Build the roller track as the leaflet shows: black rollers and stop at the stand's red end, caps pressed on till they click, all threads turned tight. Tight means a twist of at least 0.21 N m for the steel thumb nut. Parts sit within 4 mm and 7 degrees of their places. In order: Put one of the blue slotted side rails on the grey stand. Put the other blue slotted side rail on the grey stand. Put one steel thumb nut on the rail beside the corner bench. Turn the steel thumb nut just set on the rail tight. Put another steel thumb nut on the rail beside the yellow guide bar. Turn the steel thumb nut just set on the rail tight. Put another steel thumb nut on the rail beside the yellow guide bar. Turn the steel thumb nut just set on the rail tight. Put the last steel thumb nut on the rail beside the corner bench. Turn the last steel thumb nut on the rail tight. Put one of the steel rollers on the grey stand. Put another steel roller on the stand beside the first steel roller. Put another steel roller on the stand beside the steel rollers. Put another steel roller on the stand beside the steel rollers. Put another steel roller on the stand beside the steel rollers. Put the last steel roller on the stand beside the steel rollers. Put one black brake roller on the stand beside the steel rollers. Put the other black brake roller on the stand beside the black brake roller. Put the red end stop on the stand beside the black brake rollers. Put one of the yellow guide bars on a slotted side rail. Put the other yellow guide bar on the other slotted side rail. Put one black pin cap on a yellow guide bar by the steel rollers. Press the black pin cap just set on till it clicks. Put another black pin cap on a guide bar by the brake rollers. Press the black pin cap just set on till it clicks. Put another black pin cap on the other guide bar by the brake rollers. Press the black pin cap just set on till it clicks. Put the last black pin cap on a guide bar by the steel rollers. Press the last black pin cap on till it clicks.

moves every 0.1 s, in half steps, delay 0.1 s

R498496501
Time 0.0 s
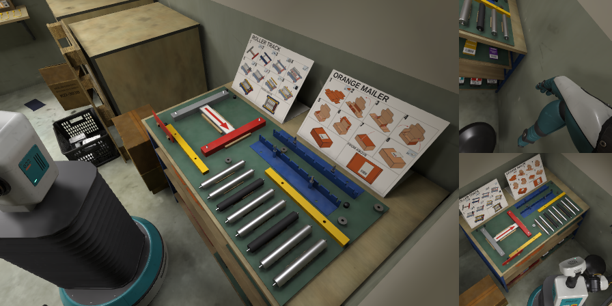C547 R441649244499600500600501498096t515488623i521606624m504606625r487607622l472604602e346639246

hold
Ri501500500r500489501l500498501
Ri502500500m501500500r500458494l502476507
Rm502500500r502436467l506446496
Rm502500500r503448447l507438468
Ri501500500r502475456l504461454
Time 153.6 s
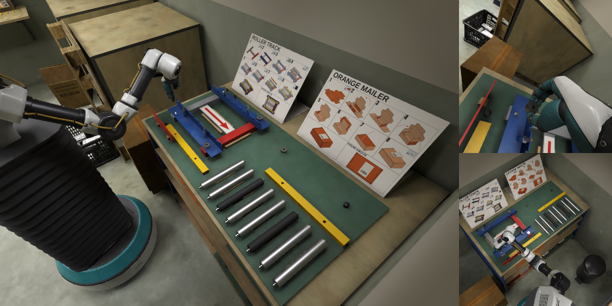C547 R423655488501600500459500591019t515530624i524566625m506563625r490543556l478542551e381635418

R497514499501500502500
R499532496503500503500
R501542496504500505500
R501546496
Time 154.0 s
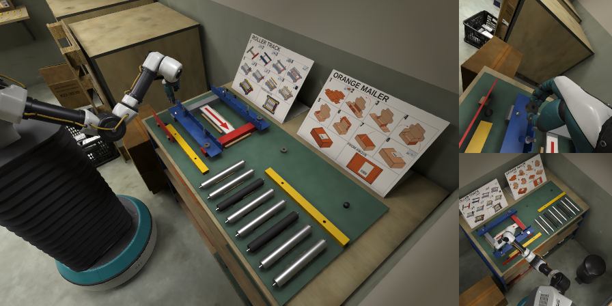C547 R423659487499600501459499591019t515530624i524566625m506563625r490543556l478542551e380636417

R499544498
R498534501
R498518501
R496504499
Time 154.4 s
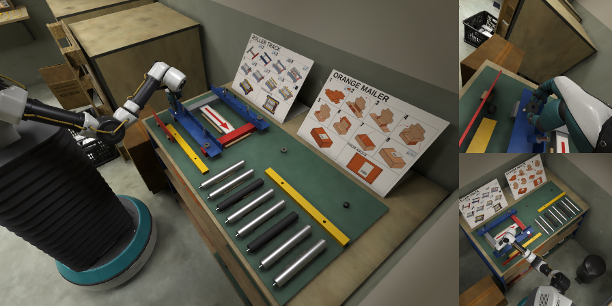C547 R424669487497600501459498591019t515530624i524566625m506563625r490543556l478542551e379638415

R496498499
hold
hold
R497498499500502500500
R496502499
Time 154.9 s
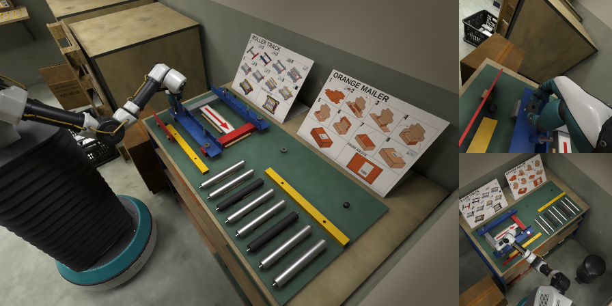C547 R424670487498600502459498591019t515530624i524566625m506563625r490543556l478542551e379638415

R496504499501500502500
R496502499
R497502499
R497504499
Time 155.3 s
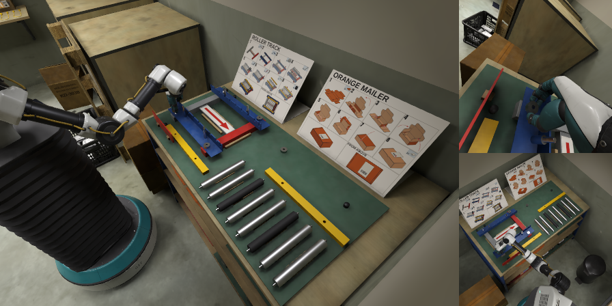C547 R423671487496600502459497591019t515530624i524566625m506563625r490543556l478542551e379639415

R497504499
R497504499
R497502499
hold
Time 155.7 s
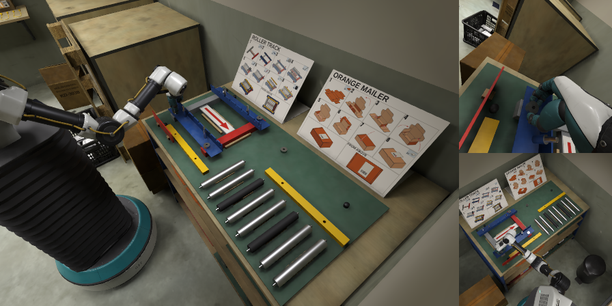C547 R423673487496600502459497591019t514530624i524566625m506563625r490543556l478542551e378639415

Rt503510497i499494498m501494497
hold
R496496499499500498500t502508498i499495499m500495498
R489496499499498496500t500503500i500498500m499498500
R482496497496498493500t499499500i500501500m499501500
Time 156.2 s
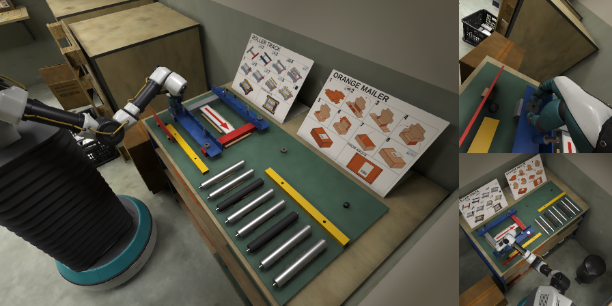C547 R423673487497600502459497591020t515530624i523567625m506563625r490543556l478542551e378639415

R477498493t500497500i500503500m500503500
R472498490t501501500i500501500m501500500
R476498491i500498500m500497499
R483496493
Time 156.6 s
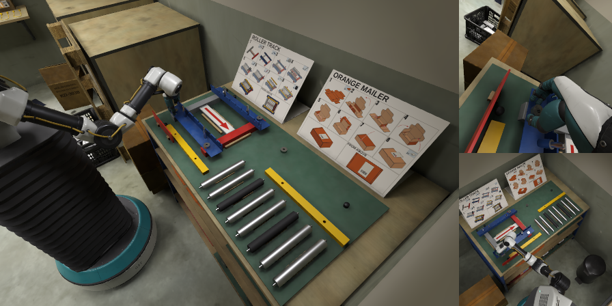C547 R419673486500600500459500591024t514528624i523568625m506566626r490543556l478542551e375642414

hold
R496496499
Rt500499500m500501500r500499502l500499501
hold
R499496498
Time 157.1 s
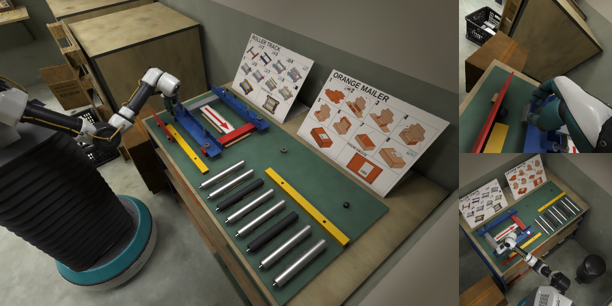C547 R418673485500600500459500591020t514530624i523565625m505564625r490542556l478542551e374643412

R506496492r500499504l500500501
R514496485t501499500m501500500r500499504l501499505
R517496495r500500504
R519498509r500500502l501499504
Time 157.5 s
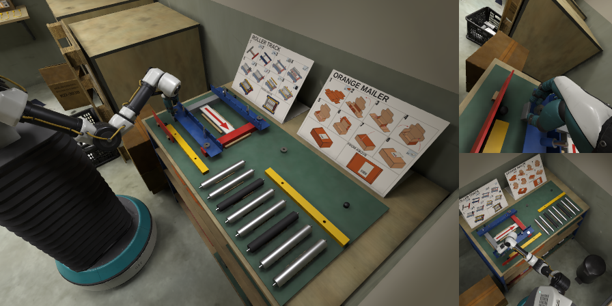C547 R419673484500600500458500591023t514529624i523565625m506569626r490541560l478541553e375642411

R521498512499500498500m499493498r500500502
R521498508m499492498
R523498505m499492498
R524496503m499492498
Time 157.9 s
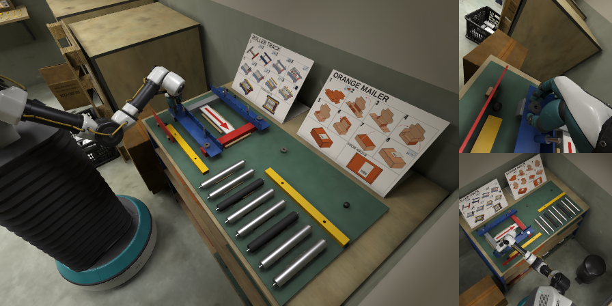C547 R423673486500600500458500591025t515529624i524567626m507569626r490541563l479540557e378639415

R516496510i499495499m499494498
R502498520i499492499m500498500
R489496524i499491499m500503501
R481496519
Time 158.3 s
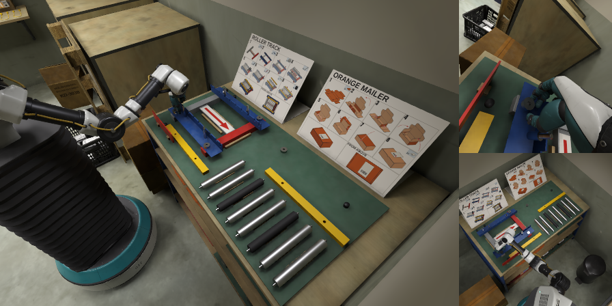C547 R426673489500600500458500591021t515528624i524567626m506561624r490541563l479540557e379636419

R482494502i500501500m500504501
R486496481m500503501
R483498478t503504499
R474498485t503504499
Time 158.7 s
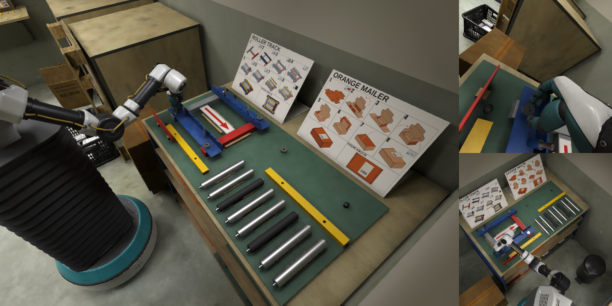C547 R424673489501600500458500591024t512526625i524564625m506565625r490541563l479540557e377638418

R469496501t503505499m500500499
R470496512
R476496497t503506499
R485496473t501508499
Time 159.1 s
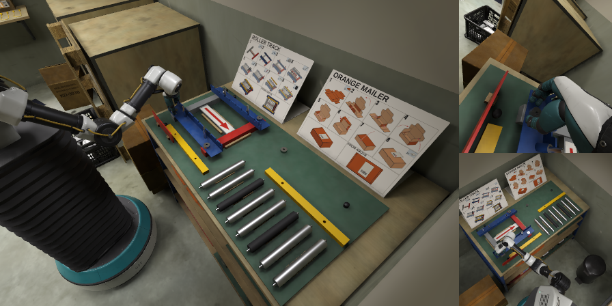C547 R419673488500600500458500591026t515524625i524565625m506566625r490541563l479540557e374641416

R504496467
R519498479t499500500r500500502l500500501
R522498497t498497501
R520498510l500500501
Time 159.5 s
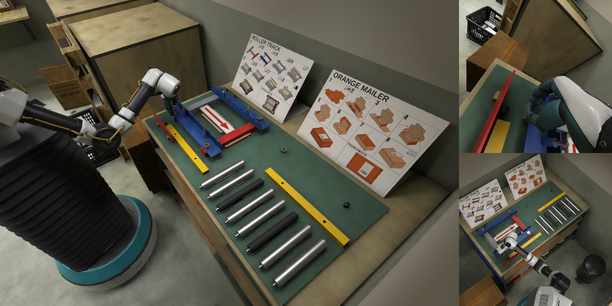C547 R419673484500600500458500591020t516532624i524565625m506568625r490541564l479540557e375643411

R523498514m499495500l500500501
R524498509t500499500m499493499
R525496505m499492499
R524496503m500492499
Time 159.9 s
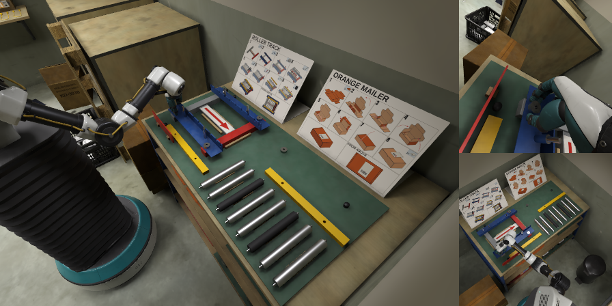C547 R423673486500600500458500591025t515528625i524567626m506569626r490541565l478539559e378639415

R516496510i499495499m500494498
R502498520i498492499m500498499
R489498524i498491498m500503500
R481496521
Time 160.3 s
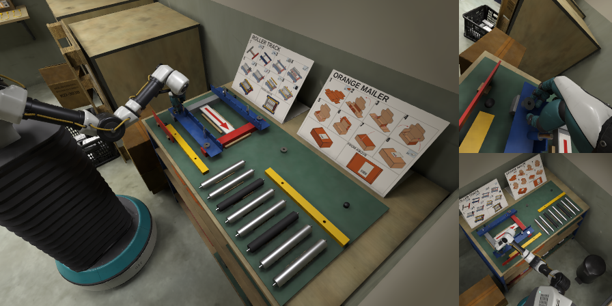C547 R426673489500600500458500591021t515528624i524567626m506561624r490541565l478539559e379637418

R482494502i501500500m500504501
R486496481i501502501m500503501
R483496478t503504499
R475496487t503504499i500502500m501500500
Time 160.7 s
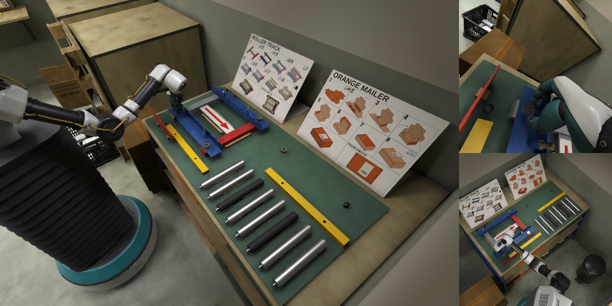C547 R424673489500600500458500591024t513525625i524564625m506565625r490541565l478539559e377638418

R469496501t503505500m500499500
R470496512t502505500
R476498497t502507499
R485498473
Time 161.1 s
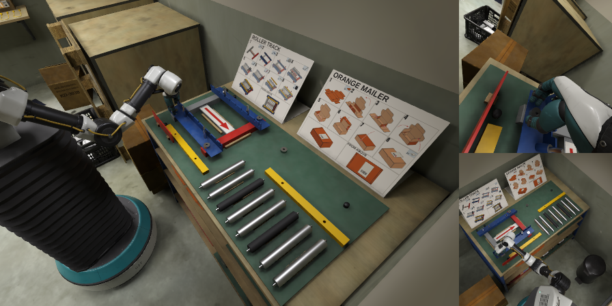C547 R419673488500600500458500591027t515524625i524566625m506565626r490541565l478539559e374641416

R504498467
R520496477t499499500
R522496497t499497500r500499501
R521498512m500498499
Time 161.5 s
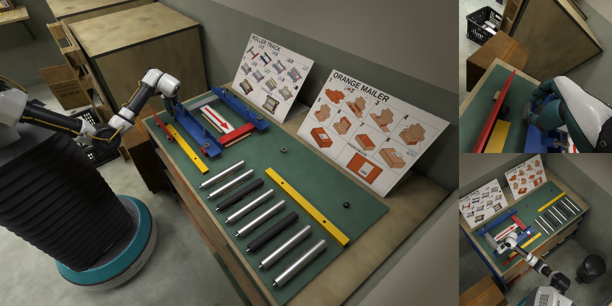C547 R419673483500600500458500591020t516531624i524566625m506567626r490541565l478539559e375643411

R523498514m499495498
R524498509m499493497
R525496505
R524496503m499493498
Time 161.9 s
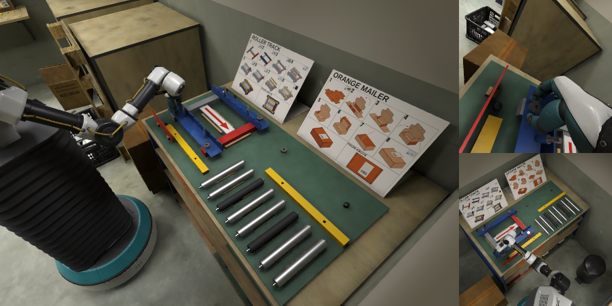C547 R423673486500600500458500591025t515528624i524567626m506569626r490540566l478539559e378639415

R516496510i499495499m500494498
R502496520i498492499m500498500
R489496524i498491499m500502501
R481496521
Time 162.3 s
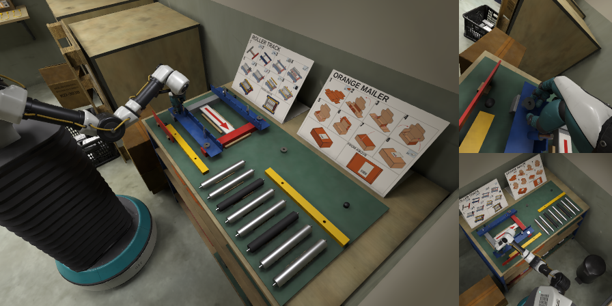C547 R426673489500600500458500591021t515528624i524568626m506562624r490540566l478539559e379637418

R482496502i501500500m500504501
R484496484t500502500i501502500
R481498479t502504500
R474496485t503504500
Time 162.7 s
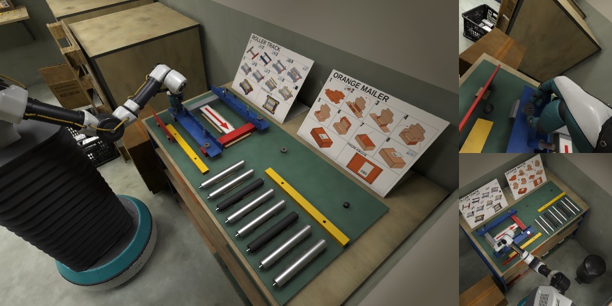C547 R424673489500600500458500591024t512525624i524564625m506565625r490540566l478539559e377638418

R471496501t504505500
R470496512t503505500m500499500
R474498498t503507499
R485498473
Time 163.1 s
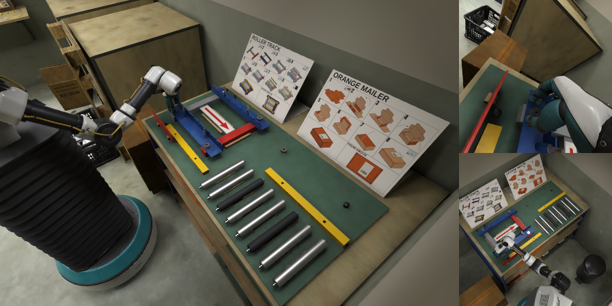C547 R419673488500600500458500591027t516524625i524565625m506566625r490540566l478539559e374641416

R506498467t500505499
R520496477t498499500
R522496497t498497500
R521498512
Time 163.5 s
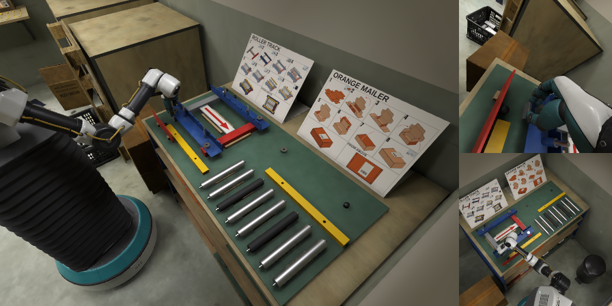C547 R419673484500600500458500591020t517531624i524565625m507568626r490540566l478539559e375643411

R521498514
R524498509m499493498
R525496505m499492498
R523496501m500493498
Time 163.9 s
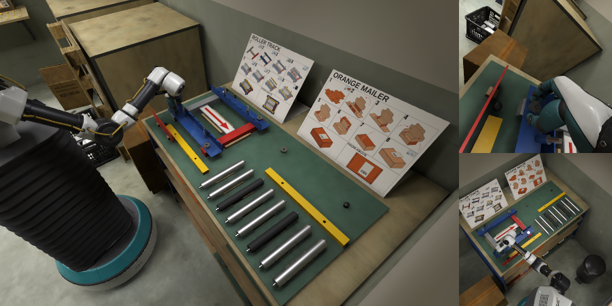C547 R423673486500600500458500591025t515528624i524567626m506569626r490540566l478539559e377639415

R513496508m500494498
R501498516i498492499m500498499
R495496516i498491498m500502500
Ri498494499m500503501
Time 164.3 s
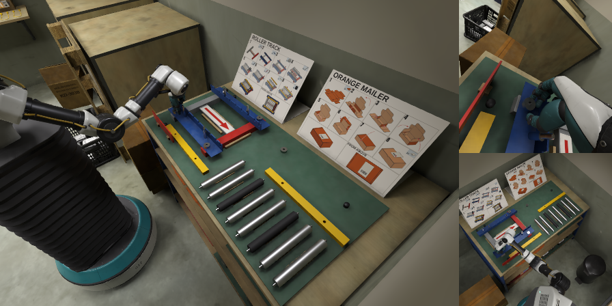C547 R426674488500600500458500591021t515528624i524568626m506562624r490540566l478539559e379637418

R496496501i499496499m500503501
Rm500502501
R496496501m500502500
R490496509i500498499m500502500
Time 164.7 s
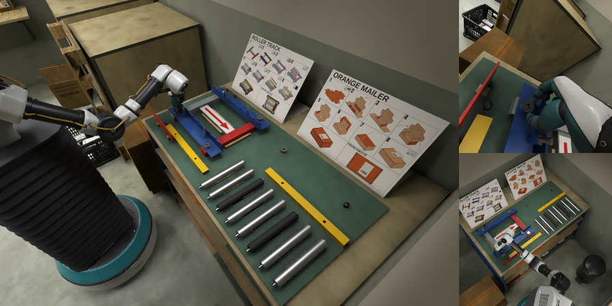C547 R426673489500600500458500591021t515528624i523564625m506565625r490540566l478539559e378637419

R483496518
R483496505i501501500m500501501
R485496486i501503501
R481498479t503507499m500499500
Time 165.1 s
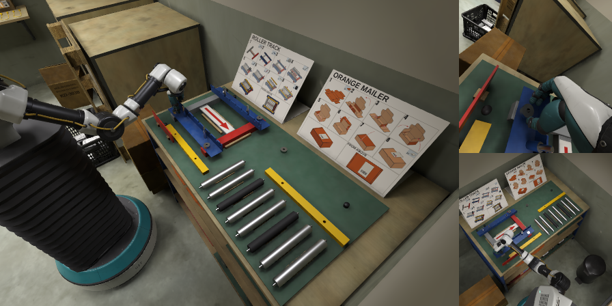C547 R424673490501600500458500591026t511524625i523562624m506567626r490540566l478539559e377637420

R474498485t505506500i500502501
R469498501t506507499
R466496513t506508499
R473496496t505510499
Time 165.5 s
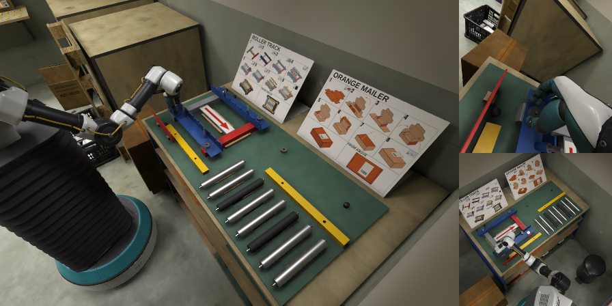C547 R419673488501600500458501591028t515522625i524565626m506566625r490540566l478539559e375641416

R487496471t502511498
R506498465t499505499
R518498478t497498500
R520498498t497496501l501500501
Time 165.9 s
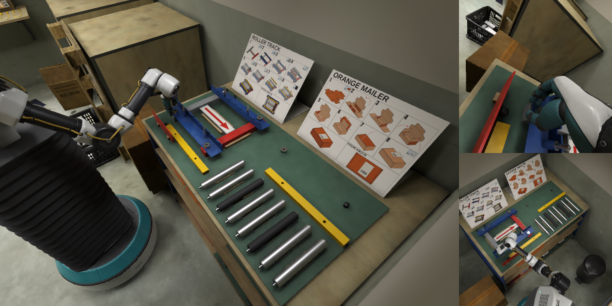C547 R418673484500600500458500591018t518533624i524565626m506566625r490540566l478539559e374643412

R519496513t498496501
R521498514m499495499
R522498510500500500500
R523496505m499493498
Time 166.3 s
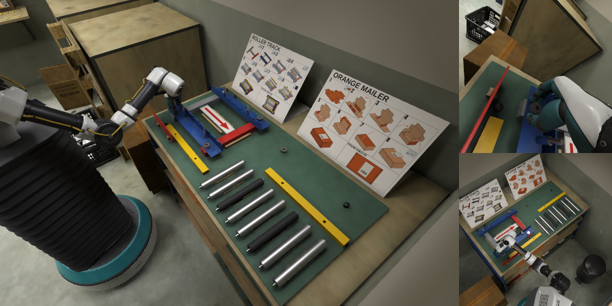C547 R422674486500600500458500591023t515529625i524565626m507569626r490540566l479539560e377640414

R524496503
R516496510m500495498
R502496520i499493498m500499500
R488496527i499493498m500502501
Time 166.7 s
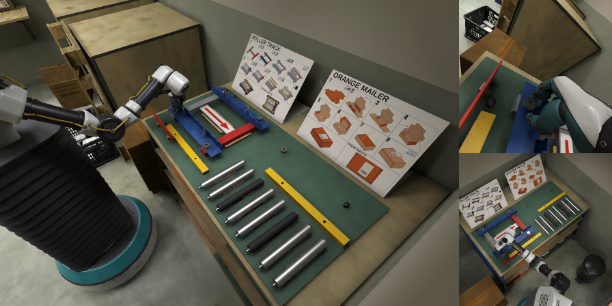C547 R426674488499600500458500591022t515529625i524569626m506563624r490540566l479539560e379637417

R480496523m500503501
R480494504i500501500m500503501
R484496484m500503501
R481498479t503506499m500501500
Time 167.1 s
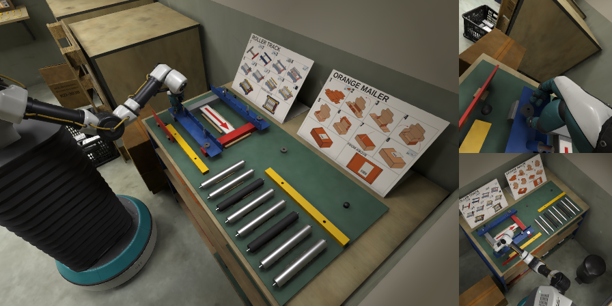C547 R424674490500600500458500591026t511524625i524564625m506565625r490540566l479539560e377637420

R472496486t505505499
R467496502t505506499
R466496513t506507499
R473498496t505509498
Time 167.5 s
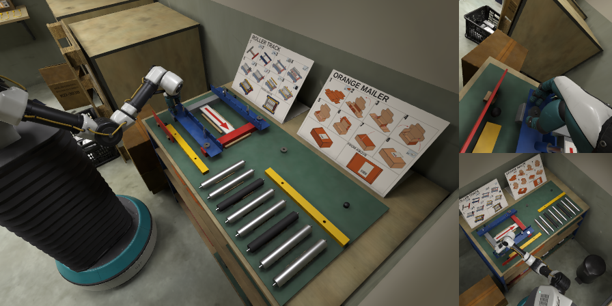C547 R419674488500600500458500591028t515522625i524565625m506566625r490540566l479539560e375641416

R485498471t502511498
R504496465t500505498
R518496478t497499500
R522498497t497496501
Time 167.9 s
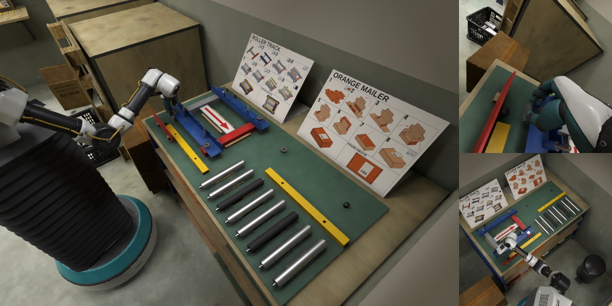C547 R418673484500600500458500591018t518533623i524565625m506566625r490540566l479539560e374643411

R519498513
R521498514m499495499
R522498510
R523496505m500493498
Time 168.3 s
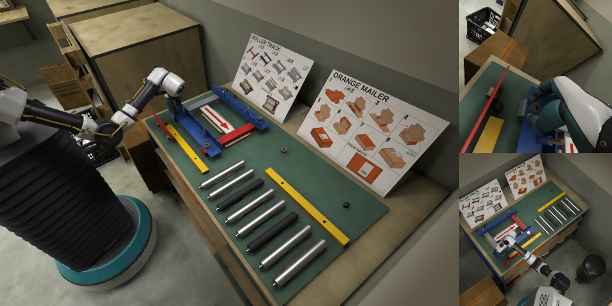C547 R422674486499600500457500591024t515529624i524565625m506569626r490540566l479539560e377640414

R522496504m500493498
R516496510i499496500
R502498520i499493499m500499500
R489496526i498492499m500502501
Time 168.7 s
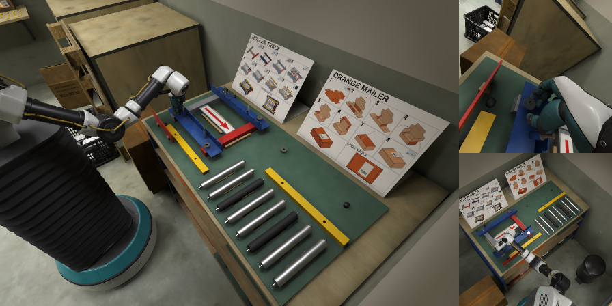C547 R426674488499600500458500591022t515528624i524569626m506562624r490540566l479539560e379637417

R480496523m500503501
R480494504i500501500m500503501
R483496485m500503500
R479496479t503505499
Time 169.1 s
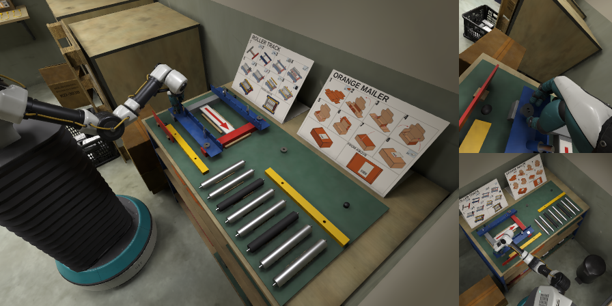C547 R424674490500600500458500591025t511524625i523564625m506565625r490540566l479539560e377637420

R472496486t505505499
R467498502t506506499m500499500
R466498513t506507499m500499500
R473496496t504509499
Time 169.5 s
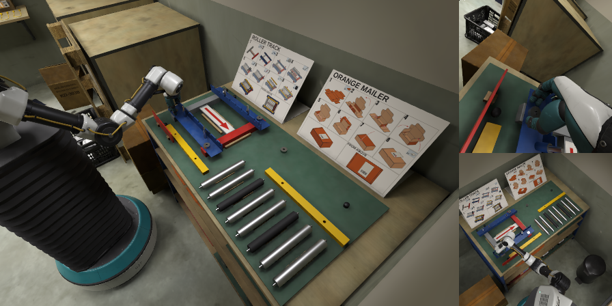C547 R419674488500600500458500591028t515522625i524565625m506566625r490540566l479539560e375641416

R487496471t501511498
R504498465t499506499
R518498478t498499500
R522496497t498496501
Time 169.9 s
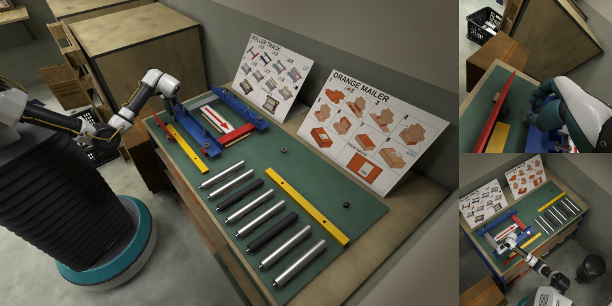C547 R418674484500600500458500591018t517533623i524565625m506565625r490540566l479539560e374643412

R519496513t498496501
R519498515
R522498510m499494499
R525496505m499494499
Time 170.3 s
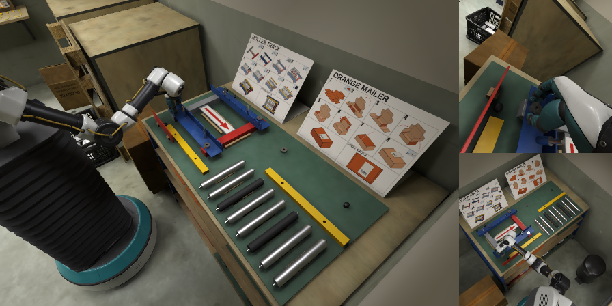C547 R422674486499600500457500591024t515529624i524565625m507569626r490540566l479539560e377640414

R524496503m499494498
R514496510m499495498
R502496520i499493499m500499500
R488496527i499492499m500502501
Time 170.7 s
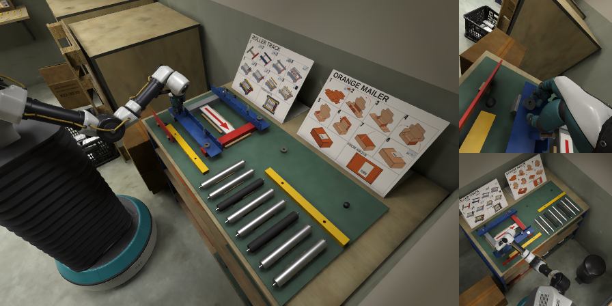C547 R426674488499600500458500591022t515528624i524569626m506563624r490540566l479539560e379637417

R480496523i499496499
R480494504i500501500m500504501
R484496484
R481498479t503505499
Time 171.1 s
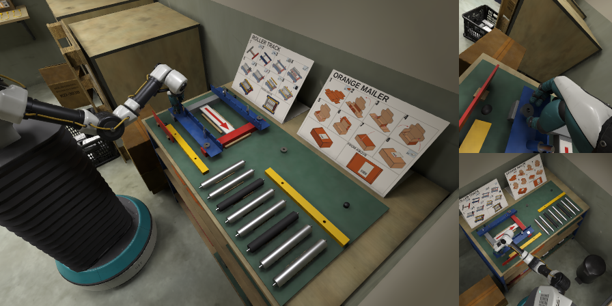C547 R424674490500600500458500591025t511524625i523564625m506565625r490540566l479539560e377637420

R472496486t505505499m501500500
R467496502t506506499m500499500
R466496513t506507499
R477496499t505509499
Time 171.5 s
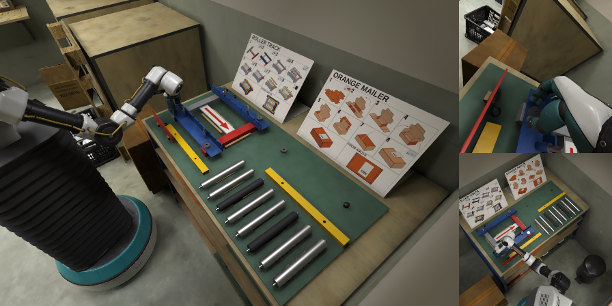C547 R420674488500600500458500591028t515523625i524565625m506566626r490540566l479539560e375641416

R490496476t501511498
R498496475
R498498486t498499500
Rt497496501
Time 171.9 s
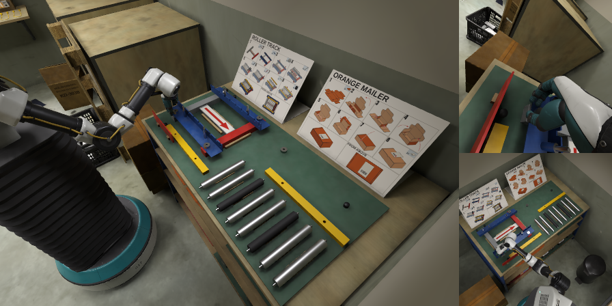C547 R418674485500600500458500591017t518533623i524565625m506565626r490540566l479539560e374643413

hold
R498496501
R508496491
R516496484
